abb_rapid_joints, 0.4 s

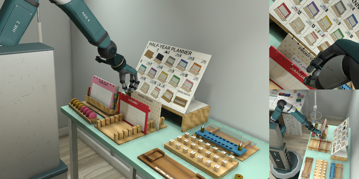R joints 91 22 117 0 0, 64 -548 196, 0 -7 -100, -2 -100 7, 8, tips 15 36 124, 21 59 125, 4 59 125. Torso joints 674. Base. Camera -789 169 603, 70 -62 -34, -65 -76 5
MoveAbsJ [91.2,21.6,117.4,0.0,0.0], vmax, fine, tool0;
g_MoveTo 7.8;
Set_thumb [14.8,35.8,124.4];
Set_index [21.4,58.6,125.3];
Set_middle [4.1,58.6,124.8];
Set_torso [674.0];
Set_base [0.0,0.0,0.0];

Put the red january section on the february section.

MoveAbsJ [91.1,27.3,113.4,-1.7,0.0], vmax, fine, tool0;
g_MoveTo 7.9;
Set_thumb [14.9,35.4,124.5];
Set_index [21.2,58.3,125.3];
Set_middle [4.4,58.6,124.9];
Set_base [-0.1,0.0,0.0];
